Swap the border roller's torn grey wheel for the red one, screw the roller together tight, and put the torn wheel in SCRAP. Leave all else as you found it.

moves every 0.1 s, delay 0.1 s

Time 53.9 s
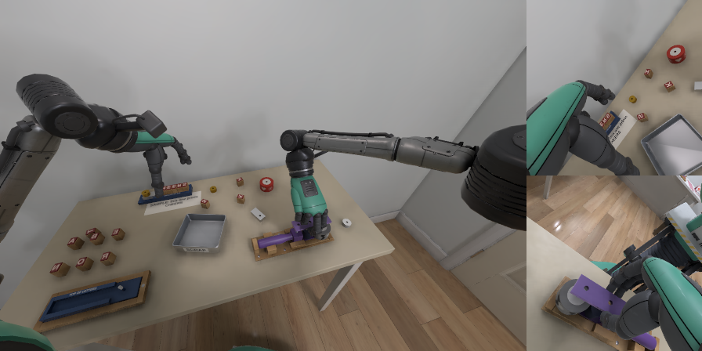C541 R527596316500600500527500404025t515527624i523567625m507567625r490542556l478541551e574529283 L446563325501600499484500401096t515511623i523397625m506395625r490460567l478461560e386565260

R543492506499524500500 L555515496t500487500i500511500m500512500
R553499508499530500500 L562516496t500493500i500505500m500510500e534508536
R554501508500531500500 L563517496t500495500i500503500m500505500e537507536
R553500508500530500500 L561518496t500495500i500502500e544510533
R552499507500529500500 L561518495500500500500t500484500i499508500m500506500r500499498l501500498e550513529
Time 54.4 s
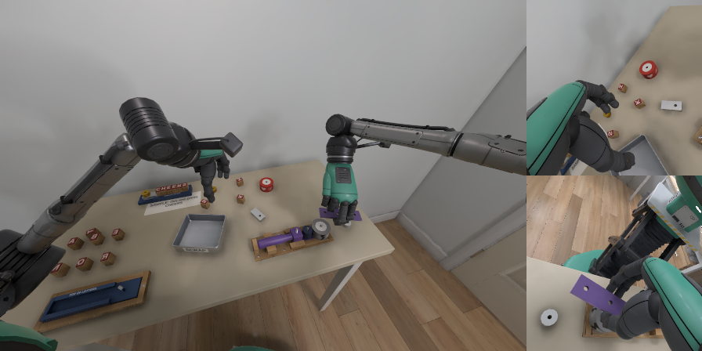C541 R547592319500600500486500401025t515527624i523567625m507567625r490542556l478541551e589528276 L473571323500600500484500401067t515495624i524413625m506413625r490460567l478461560e399567276

R548499507500527499500 L562518496t500497500i500502500m500502500r500500499l501500500e552511524
R542499506500524499500 L562517496t500502500i500498500
R530500504500517500500 L562518495500501500500r500500501
R519500502501511500500 L561518495
R510500502501506499500 L561517496
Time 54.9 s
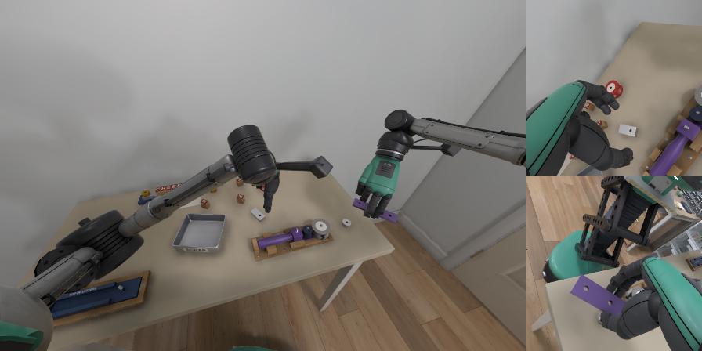C541 R570592323500600499444499417025t515527624i523567625m507567625r490542556l478541551e601530268 L505580321500600499484499401061t515491624i524415625m506415625r490460566l479461559e425572288

R506499501500504499500 L560517496t500501500e546495508
L552521496e534484511
L541523498e523484509
L524522500e513495503
L510519500e504503498
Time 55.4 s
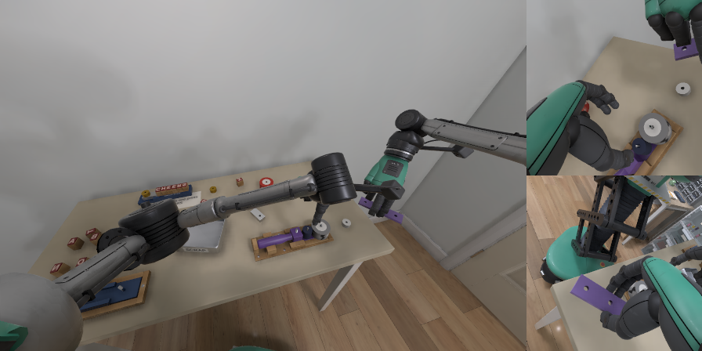C541 R573592323501600500439500421025t515527624i523567625m507567625r490542556l478541551e602530266 L533590319499600500483500401063t515492624i524414625m506415625r490460566l479461560e447568293

L502513500
R500499500 L500507500
hold
L499501500
hold
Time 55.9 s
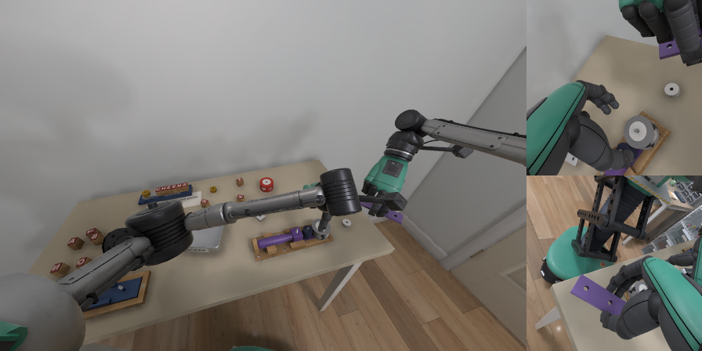C541 R574592323501600500439500421025t515527624i523567625m507567625r490542556l478541551e602530266 L536596318500600500483500401063t515492624i524414625m506415625r490460566l479461560e448569292

hold
hold
hold
L504509498
L508517496
L508521495
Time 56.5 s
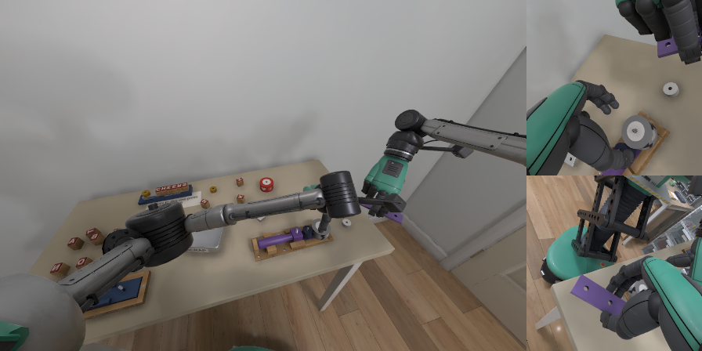C541 R574592323501600500439500421025t515527624i523567625m507567625r490542556l478541551e602530266 L537598318500600499483499401063t515492624i524414625m506415625r490460566l479461560e448570292

L505520497501500500500t500497500i500503500m500503500
L501517499t500492500i500508500m500508500
L500513499t500498500i500504500m500504500
L500508500t500495500i500502500m500502500r500500499l500500499
L500505500t500499500i500502500m501502500r500500499l500501500
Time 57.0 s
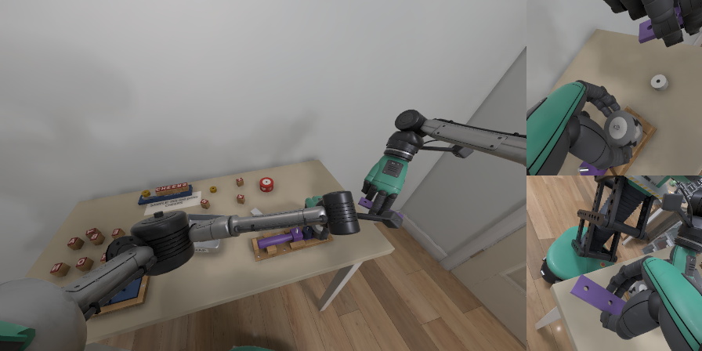C541 R574592323501600500439500421025t515527624i523567625m507567625r490542556l478541551e602530266 L539607317500600500483500401053t515488625i524420625m506420625r490460566l479461560e449573290

Lt500496500i500505500m500505500r499500500
L499501500t500496500i500505500m500505500r500500501
Lt500499500i500501500m500501500
Lt500493499i500502500m500502499r500500499l500499499
Lt500486498i499505499m500505498r500500497l501500497
Rt502514496m499494498r500501500 Lt501483497i499507499m500507498l501500497
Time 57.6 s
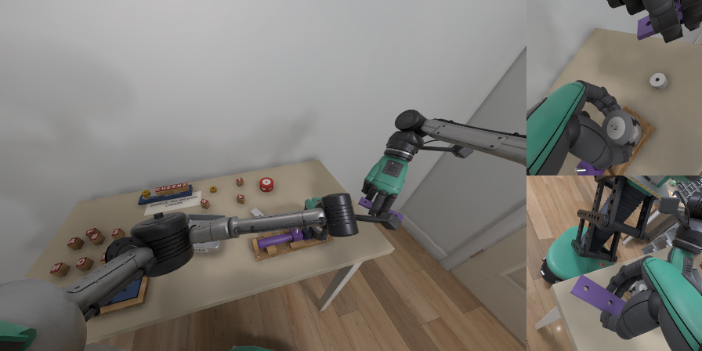C541 R574592323501600500439500421025t515527624i523567625m507567625r490542556l478541551e602530266 L539608317500600500483500401048t515485624i524423626m506422625r490460566l479461559e449574289

L500498500t501485498r500500497l501500497
L500489500t501484498i499509499m500509499r500500497l501500497
L501478500r500500497
L501470499m500509498r500500497l500500498e504488508
L499469499500501500500
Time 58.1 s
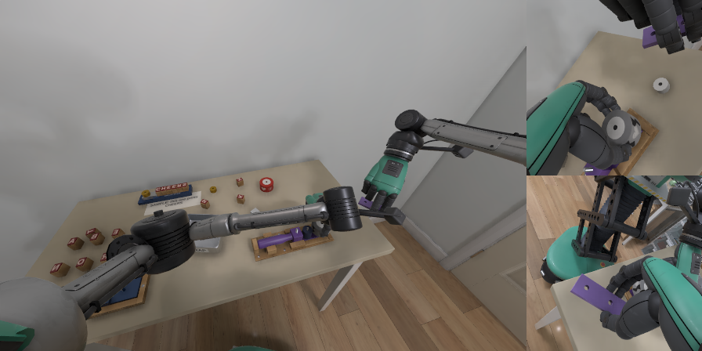C541 R574592323501600500439500421025t516527624i523567625m506567625r490543556l478542551e602530266 L539601317500600500483500401046t515485624i523424625m506423626r490460560l479461554e450571291

L490473500500504500500r500499497l500499498
L477480500500507500500
L458489500500512500500
L443496500499517500500t501483497i500507499r499499499l500499499
L435499500499520500500e419494486
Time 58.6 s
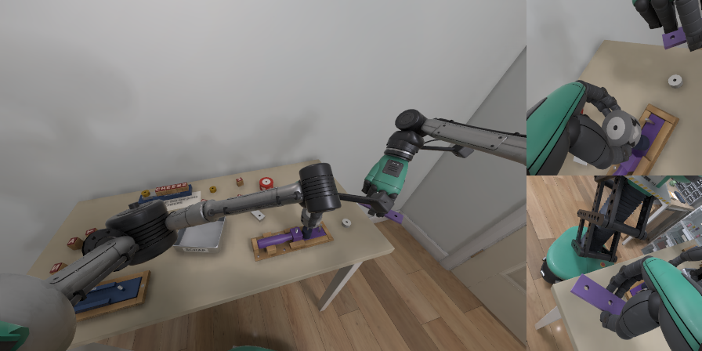C541 R574592323501600500439500421025t516527624i523567625m506567625r490543556l478542551e602530266 L524592317500600500467500406046t515485624i524424625m506424625r490459558l479460552e432569292

L433499499500521500500e416487478
L432499499500522500500r500499499l500499499e418480468
L432500499499522501500e422474460
L432498500500521500500e429464453
L432499500500521500500r500498499
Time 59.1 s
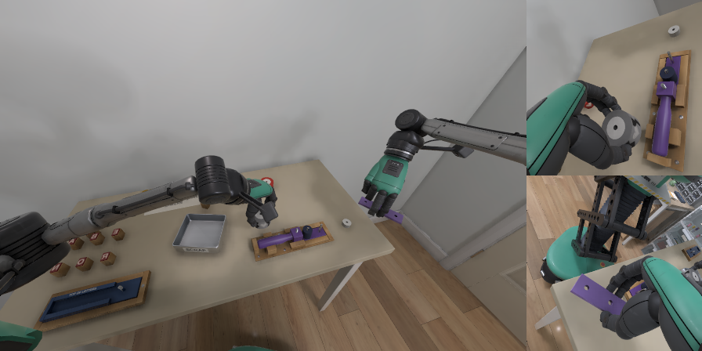C541 R574592323501600500439500421025t516527624i523567625m506567625r490543556l478542551e602530266 L493592317500600500437500423046t515485624i524424625m506423625r490458556l478458551e399562279

L432499500499521500500
L434499501499521500500
L441498502500518500500
L450499502500515500500
L465500501500510500500
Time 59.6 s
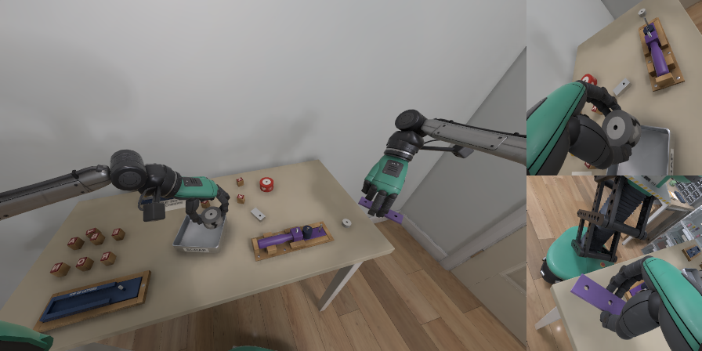C541 R574592323501600500439500421025t516527624i523567625m506567625r490543556l478542551e602530266 L458592317500600500412500452046t515485624i524424625m506423625r490457556l478458551e373536251

L478502500500506500500
L490503500499503501500
Rt500514496i500493498 L496504500499502501500
L499503500
hold
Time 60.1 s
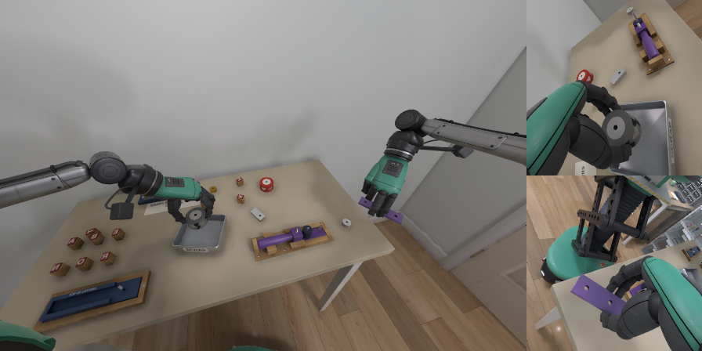C541 R574592323501600500439500421025t515527624i524567625m506568625r490543556l478542551e602530266 L452594317500600500409500458046t515485624i524424625m506423625r490457556l478458551e372533248

hold
hold
L499509499
L498519498
L498525499
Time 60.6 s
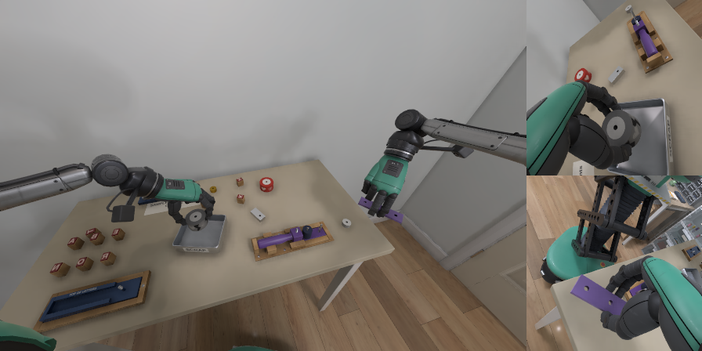C541 R574592323501600500439500421025t515527624i524567625m506568625r490543556l478542551e602530266 L452596317500600500409500458046t515485624i524424625m506423625r490457556l478458551e372533248

L499524500
L499521500
L500517499
L500512499
L500508500t501487498i499506499m500506498
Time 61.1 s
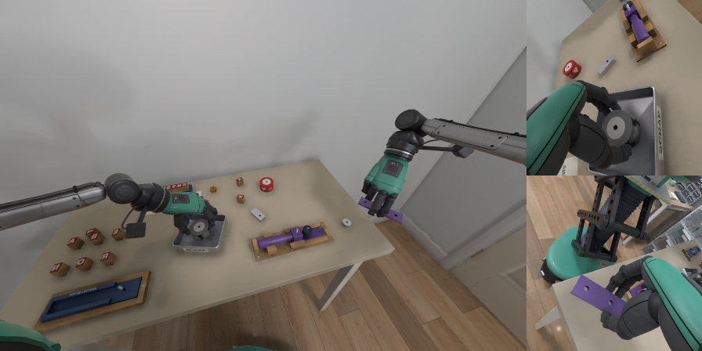C541 R574592323501600500439500421025t515527624i524567625m506568625r490543556l478542551e602530266 L452608317500600500409500458046t515485624i524424625m506423625r490457556l478458551e373537250

L500505500t500496500i500502500m500502500
L500504500t500501500i500499500m500499500
Lt500501500i500499500m500499500
Lt500501500i500498500m500498500
Lt500502500i500498500m500498500
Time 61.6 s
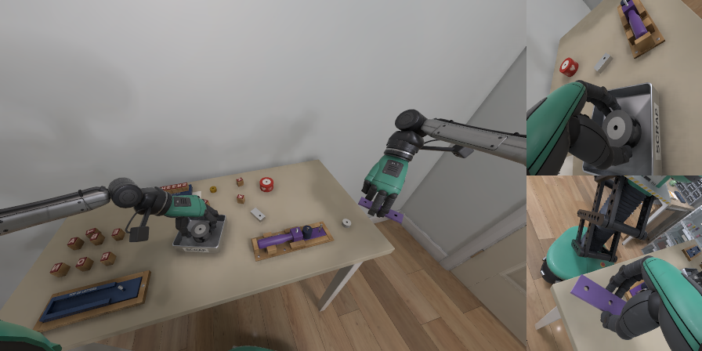C541 R574592323501600500439500421025t515527624i524567625m506568625r490543556l478542551e602530266 L451610317500600500410500457050t515487624i524422626m506422625r490457556l478458551e373537250

Lt500505500i500495500m500495500r500501501l500501501
Lt500503500r500501502
Rt502514496 Lr500502506l501502505
L500493500r500501504l501501504
L500482499r500501507l501502504
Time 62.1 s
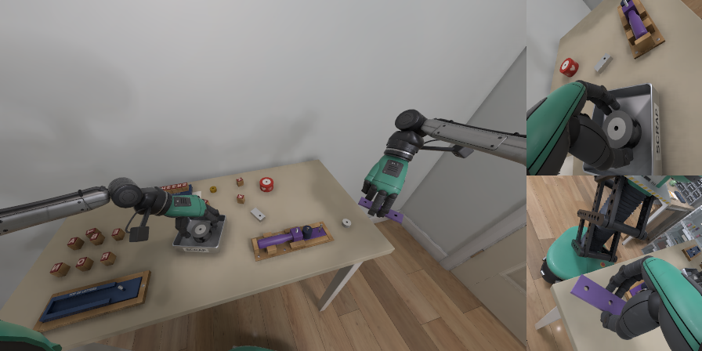C541 R574592323501600500439500421025t515527624i524567625m506568625r490543556l478542551e602530266 L452610317500600500410500457058t515490625i524417626m507417625r490459560l478460554e373537250

L502471502500499500500r500501505l500501504
L506466506500498500500r500501503l500500504
L515472515500496500500t500502500i499497500m500497500r500500502l500500502
L527485527500493500500r500500501
L535495536500490499500m500498500e521535540
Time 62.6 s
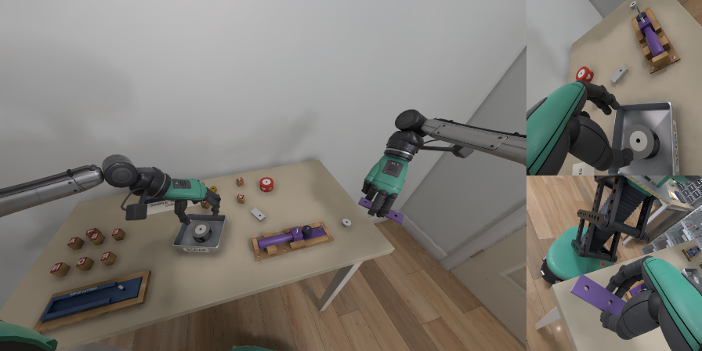C541 R574592323501600500439500421025t515527624i524567625m506568625r490543556l478542551e602530267 L455596321500600500411500454061t515491625i524416626m507415625r490460566l478461559e373537251

L538498539500489499500e527535542
R500500500500500501500 L539499539500489500500e532531542
L539501539501489500500e536527541
Re500497499 L539501540501489500500
L539501539501489500500
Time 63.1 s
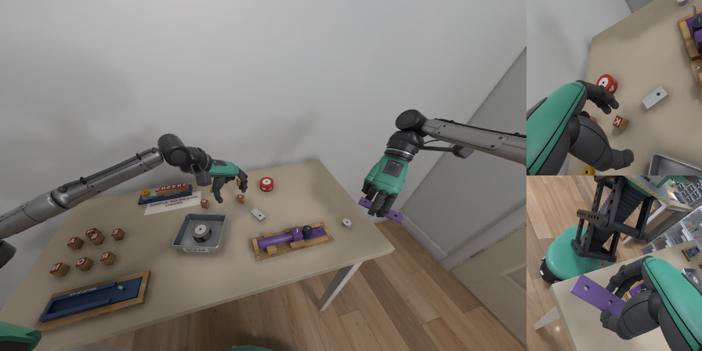C541 R573592323500600500439500421025t515527624i524567625m506568625r490543556l478542551e602530266 L475595341500600499422500438063t515492625i523414626m507414625r490460566l478461559e388553272

L538500539501488500500
L538501539501488500500
L537500538501489500500
L533500534501491500500
L526502527501493500500
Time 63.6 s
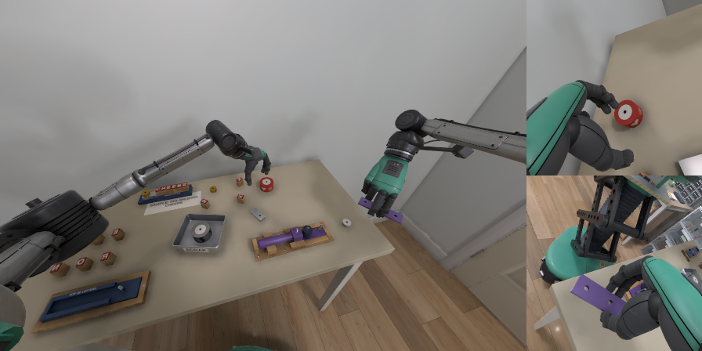C541 R573592323500600500439500421025t515527624i524567625m506568625r490543556l478542551e602529266 L495595361500600499436500424063t515492625i523414626m507414625r490460566l478461559e411559289

L517504518501495500500
L509506510501497500500
L503505504
L500504501
hold
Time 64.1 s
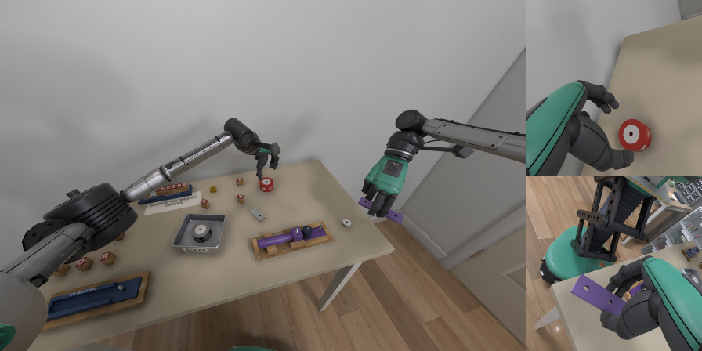C541 R573592323500600500439500421025t515527624i524567625m506568625r490543556l478542551e602529266 L502597368500600500441500420063t515492625i523414626m507414625r490460566l478461559e422560294

hold
hold
L500510500
L499520500
L499524500
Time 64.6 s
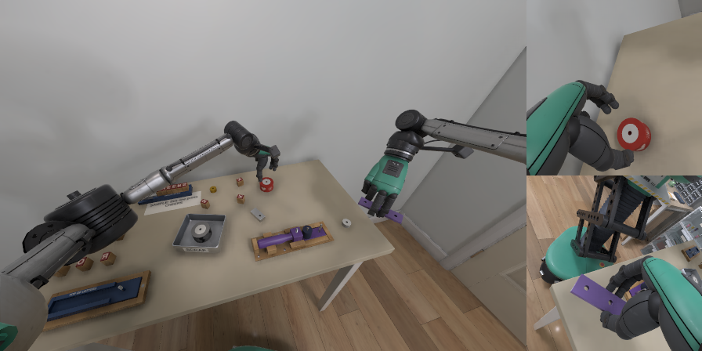C541 R573592323500600500439500421025t515527624i524567625m506568625r490543556l478542551e602529266 L501602368500600500440500420063t515492625i523414626m507414625r490460566l478461559e422561293

L499521501t500497500i500502500m500503500
L500517500t500492500i500508500m500508500
L500514499t500489500i500512500m500512500
L500509500t500496500i500501500m500502500
L500505500t500491499i500503500m500503499r500500498l501499498
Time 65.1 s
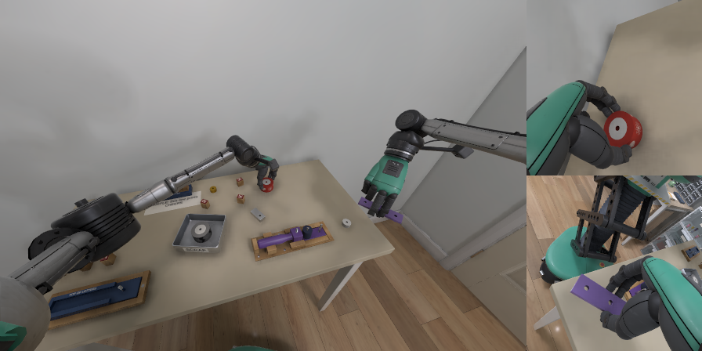C541 R573592323500600500439500421025t515527624i524567625m506568625r490543556l478542551e602529266 L501610368501600500440500420048t515486625i523422626m507422626r490460566l478461559e423564292

L499504499500500501500t501485498i500505499m500505498r500500497
L500501500t501485498i500507499m500507498l501499497
Lt501485497i499509498m500509498r500500497
Li499509499r500500497l500500498
Lt501485497r500500497l500500498
Lt501484498r500500497l500500498
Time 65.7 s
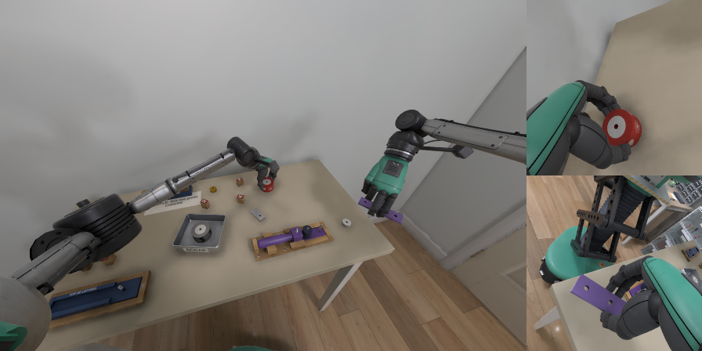C541 R573592323500600500439500421025t515527624i524567625m506568625r490543556l478542551e602529266 L501611368500600500440500420046t515483624i524422625m507422625r490460562l479460556e423565292

L500498499
L500489499r500499497l500499498e497493502
L500478500
L500469501
L500467499500499500500r499499499l500499499
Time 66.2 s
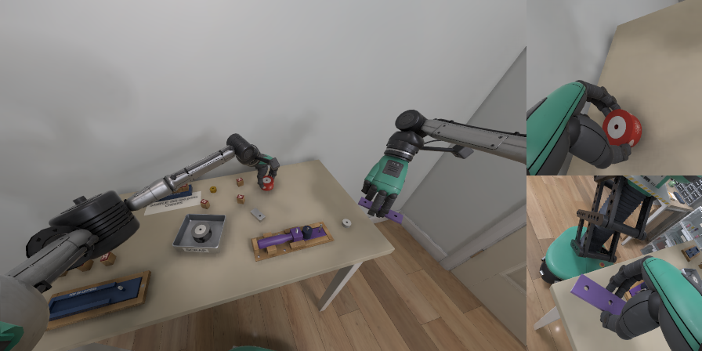C541 R573592323500600500439500421025t515527624i524567625m506568625r490543556l478542551e602529266 L501607368500600500440500420046t515484624i524422625m507423625r490459558l479459552e422563293

L504468496
L508473489500497500500
L519483476500494499500t502484497r500499499
L528493463500490500500
L535500455500489500500
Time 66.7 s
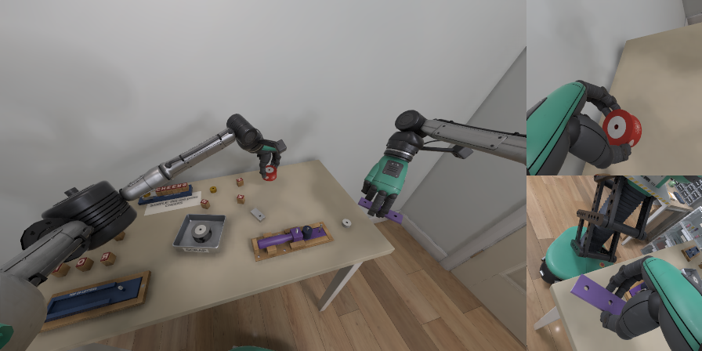C541 R573592323500600500439500421025t515527624i524567625m506568625r490543556l478542551e602529266 L505593363500600500445500417046t515484624i524422625m507423625r490458557l478458552e422559294

L536500453500488500500e517506502
L536500453499488500500
L536499453499488500500
L536500453499488500500
L535500453500488500500
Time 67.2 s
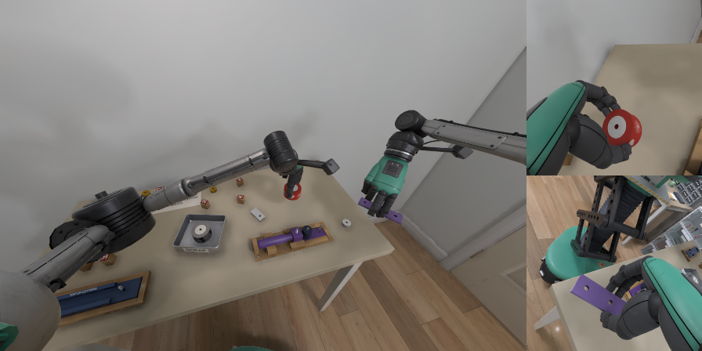C541 R573592323500600500439500421025t515527624i524567625m506568625r490543556l478542551e602529266 L522593340500600500463500407046t516483624i524422625m507423625r490458556l478458551e431563295

L533500456500489501500
L530501461500490501500
Ri498492498 L522504472499493500500e527503498
L512508483499496500500e515502498
L504508493500498500500
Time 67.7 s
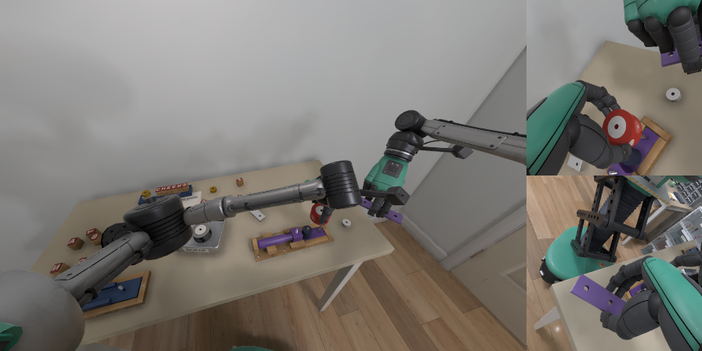C541 R573592323500600500439500421025t515527624i524567625m506567625r490543556l478542551e602529267 L538593319500600500481500402046t516483624i524422625m507423625r490458556l478458551e449567294

L501506498
L500504500
hold
L500501500
hold
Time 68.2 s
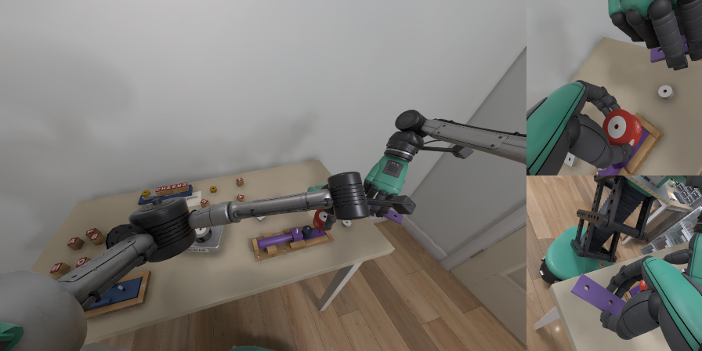C541 R573592323500600500439500421025t515527624i523567625m506567625r490543556l478542551e602529266 L539596317500600500483500401046t516483624i524422625m507423625r490458556l478458551e450568293

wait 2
L500500499
L499501499
hold
L499501500t500484497m500507499l500500499
L499502500
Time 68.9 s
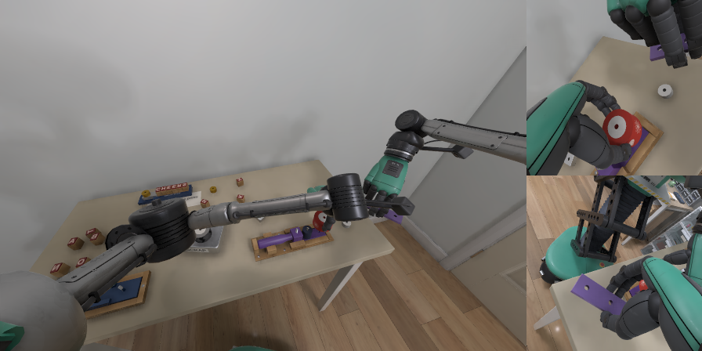C541 R573592323500600500439500421025t515527624i523567625m506567625r490543556l478542551e602529266 L539597317500600500483500401046t516483624i524422625m507423625r490458556l478458551e450568293

L499504500
L500505500
L500505500
L500505500
L500505500
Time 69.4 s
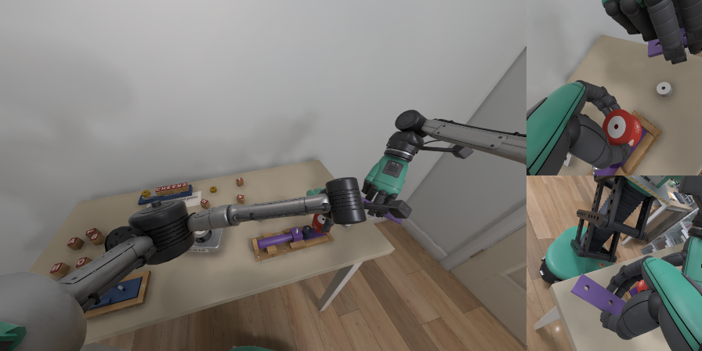C541 R573592323500600500439500421025t515527624i523567625m506567625r490543556l478542551e602529266 L539600317500600500483500401046t515483624i524422625m507422625r490457556l478458551e450569292

L500505500
L500505499
L499505499
L499505499
L500504500
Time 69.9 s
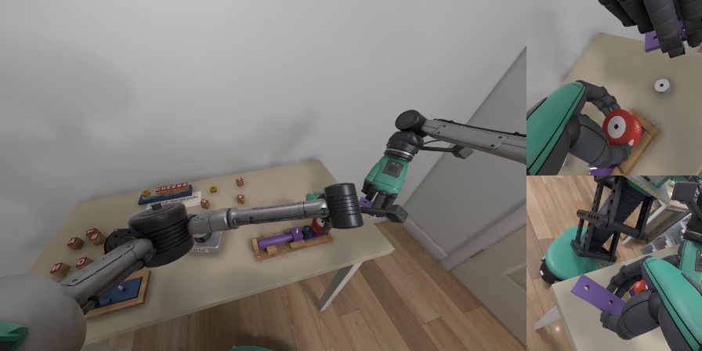C541 R573592323500600500439500421025t515527624i523567625m506567625r490543556l478542551e602529266 L539602317500600500483500401046t515483624i524422625m507422625r490457556l478458551e449570292

L500505500
L500505500
L500505500
L500504500
L500505499
